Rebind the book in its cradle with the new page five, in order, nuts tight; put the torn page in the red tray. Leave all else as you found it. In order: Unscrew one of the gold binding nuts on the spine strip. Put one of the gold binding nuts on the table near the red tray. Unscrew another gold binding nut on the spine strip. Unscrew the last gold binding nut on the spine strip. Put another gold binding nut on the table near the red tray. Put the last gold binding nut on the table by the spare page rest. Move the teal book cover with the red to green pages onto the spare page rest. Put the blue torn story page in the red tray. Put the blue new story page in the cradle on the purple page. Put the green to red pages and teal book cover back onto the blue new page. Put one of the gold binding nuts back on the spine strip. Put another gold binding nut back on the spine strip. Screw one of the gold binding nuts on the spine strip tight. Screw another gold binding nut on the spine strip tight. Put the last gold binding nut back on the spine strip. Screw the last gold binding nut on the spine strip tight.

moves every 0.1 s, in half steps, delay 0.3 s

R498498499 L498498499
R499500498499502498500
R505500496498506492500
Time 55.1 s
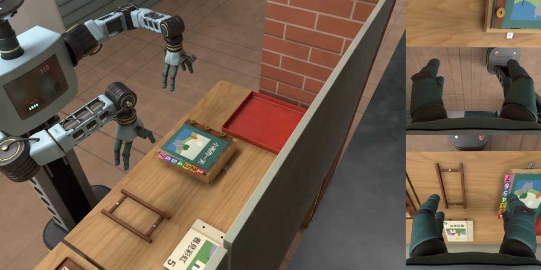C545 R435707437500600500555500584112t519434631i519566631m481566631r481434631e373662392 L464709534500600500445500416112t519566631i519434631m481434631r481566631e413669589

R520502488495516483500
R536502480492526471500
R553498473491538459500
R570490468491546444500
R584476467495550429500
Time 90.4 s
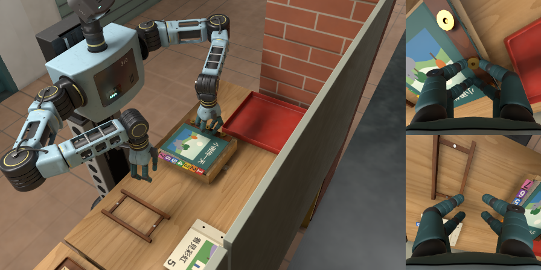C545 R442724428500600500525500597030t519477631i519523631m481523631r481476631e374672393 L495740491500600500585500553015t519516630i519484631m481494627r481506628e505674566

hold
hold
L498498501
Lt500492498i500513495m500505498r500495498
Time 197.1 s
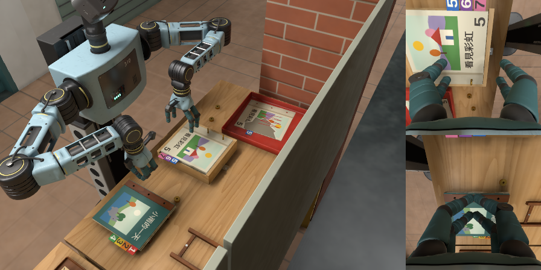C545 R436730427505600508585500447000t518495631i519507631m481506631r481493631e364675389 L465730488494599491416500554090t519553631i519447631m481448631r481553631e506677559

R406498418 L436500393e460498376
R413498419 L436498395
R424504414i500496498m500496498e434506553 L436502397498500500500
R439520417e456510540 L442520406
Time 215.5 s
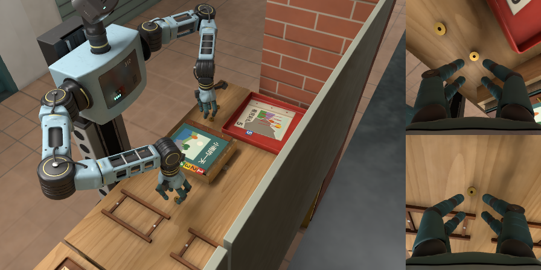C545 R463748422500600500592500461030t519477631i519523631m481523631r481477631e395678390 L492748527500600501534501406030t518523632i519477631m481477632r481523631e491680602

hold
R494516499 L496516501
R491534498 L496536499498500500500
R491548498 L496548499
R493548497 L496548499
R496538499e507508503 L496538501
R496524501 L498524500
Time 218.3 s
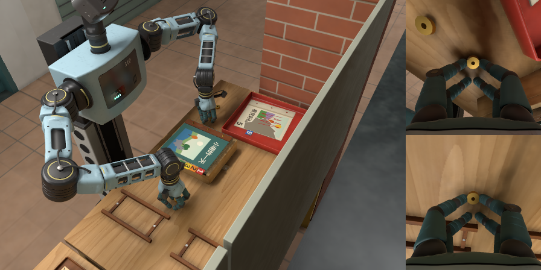C545 R462759421500600500592500461016t519484630i519516630m481510628r481490629e395682390 L491759527500600500534500406018t518516631i519482631m481489629r481508629e491683601

hold
hold
hold
L498498500
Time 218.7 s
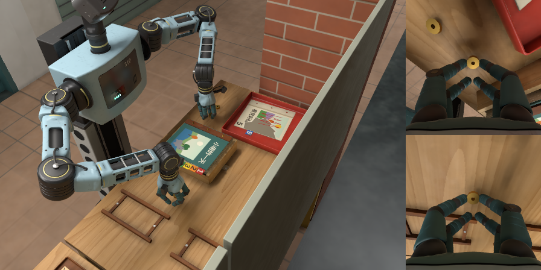C545 R462752421500600500592500461016t519484630i519516630m481510628r481490629e394679390 L491752527500600500533499406018t518516631i519482631m481489629r481508629e491682602

R498492502500498500500 L498492498500492500500
R501454506500482500500 L504460489500454500500e508488492
R507414515500466500500 L511426477500412500500e517476482
R514400538500456500500 L520406461500384500500
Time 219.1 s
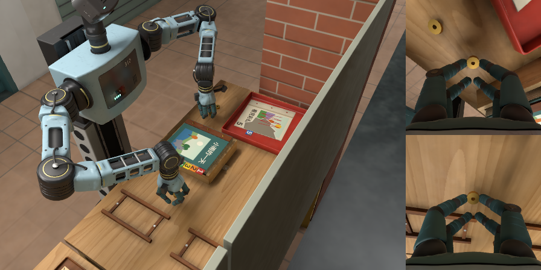C545 R462751421500600500592500461016t519484630i519516630m481510628r481490629e394679390 L491751527500600500534500406018t518516631i519482631m481489629r481508629e491681602

R520410563500452500500 L527410445500374500500
R526442591500452502500 L539436426500372502500i500508498
R532472610500450502500 L547464408500370502500t500495498i500509497m500501500r500499499
R535492621500450500500 L552486401500370502500t500494498i500510497m500502499r500498499e547494397
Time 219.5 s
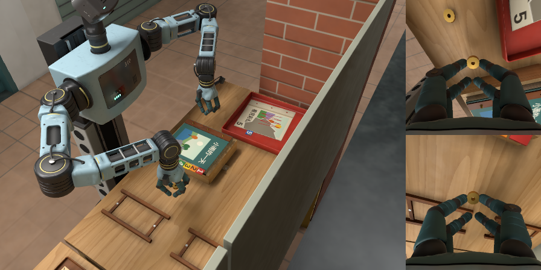C545 R463739424500600500597500477016t519484630i519516630m481510628r481490629e395675390 L493741523501600500571499430018t518516631i519482631m481489629r481508629e493678599

R533500624502452500500e593494551 L552496401500372500500i500511497r500497499
R530500627502452500500 L550500409500378498500
R530500627502452500500 L544500419500386498500m500501500r500499500
R532500628502452500500 L536500431500400498500
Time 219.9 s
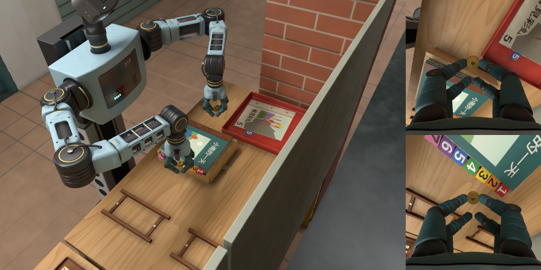C545 R469732442499600499600501509016t519484630i519516630m481510628r481490629e410672395 L502732508499600501600501504017t518516631i519482632m481490629r481507629e502677584

R532502628502452500500 L530502442500414498500
R531502622502454498500 L525502454500430498500
R527502615502456498500 L519502463498444498500
R524500599502462498500 L512500473498458498500
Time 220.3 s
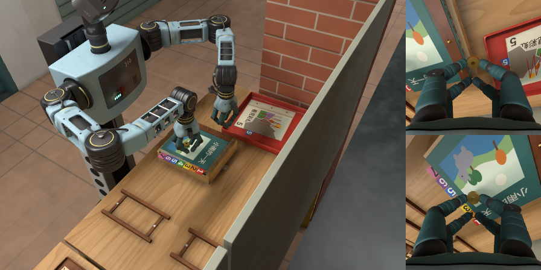C545 R475732465499600499592501538016t519484630i519516630m481510628r481490629e426671408 L511732492499600501572500570017t518516631i519483632m481490629r481506628e506676568

R521500586502468498500 L508500482500470498500
R517500568502474498500 L502498489500484498500t500495498i500509497m500499500r500501500
R512500555502480498500 Lt500496499i500507498m500498501r500503501
R509500539502486500500 L498498498
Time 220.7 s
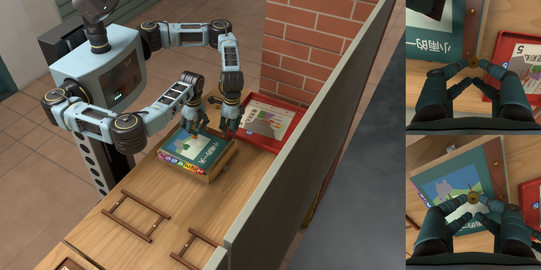C545 R481733487499600499578501562016t519484630i519516630m481510628r481490629e439672424 L515733485499600501540500592017t518516631i519483632m481491629r481506629e506677560

R504500528502490500500
R501498516
R499498506
hold
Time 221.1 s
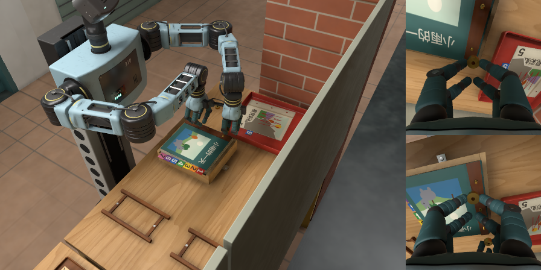C545 R484733498499600499568501573016t519484630i519516630m481510628r481490629e443673434 L515733483500600500533500594018t518516631i519483632m481489629r481508629e506677559

hold
R498500498500498498500
hold
hold
hold
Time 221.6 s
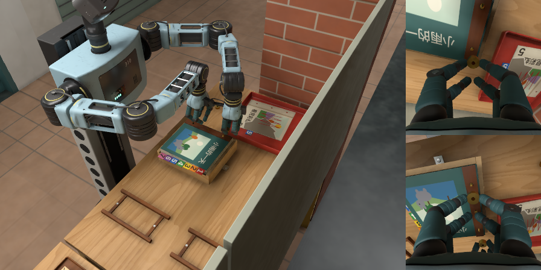C545 R484733500499600500567500575016t519484630i519516630m481510628r481490629e444673435 L515733483500600500534500594018t518516631i519483632m481489630r481508629e506677559

hold
hold
R496498499
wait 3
R485514505500492500500 L484514503500482500500
R474526512502486500500 L473526508500466500500
R476526511502486502500 L475526508500470500500
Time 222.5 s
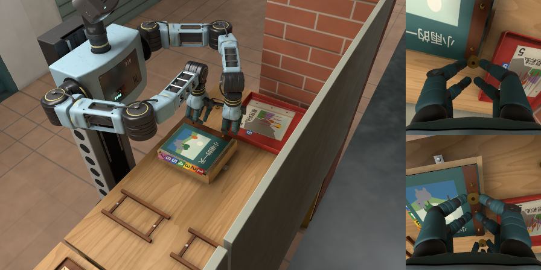C545 R484733500500600500566500575016t519484630i519516630m481510628r481490629e444673435 L515733483500600500534500594018t518516631i519483632m481489630r481508629e506677559

R487516505 L485516505500484500500
R494510501500498500500 L494512501
R498510498 L496510499
R498508500 L498508498
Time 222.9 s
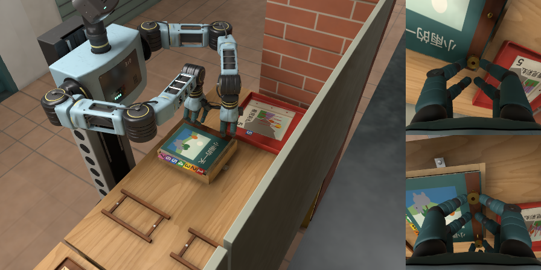C545 R481737501500600500561500579016t519484630i519516630m481510628r481490629e443675435 L512737485500600500519500598018t518516631i519483632m481489630r481508629e506679561

R496506499
L498502500
R496500499
hold
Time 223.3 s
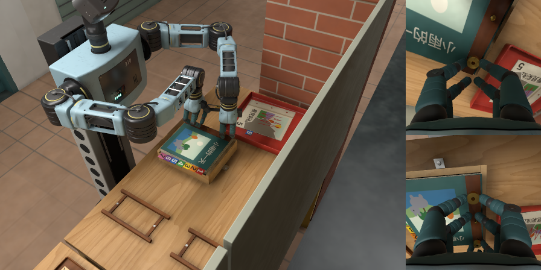C545 R481738501500600500560500580016t519484630i519516630m481510628r481490629e444676435 L512739485500600500517500598018t518517631i519483632m481489630r481508629e506680560

L496498499
hold
hold
hold
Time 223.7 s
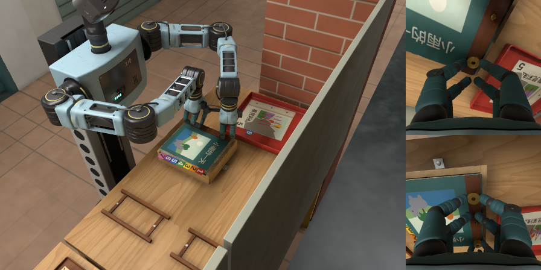C545 R481739501500600500561500580016t519484630i519517630m481510628r481490629e444676435 L512739485500600500518500598017t518516631i519483632m481489630r481508629e506680561

hold
L496498499
hold
hold
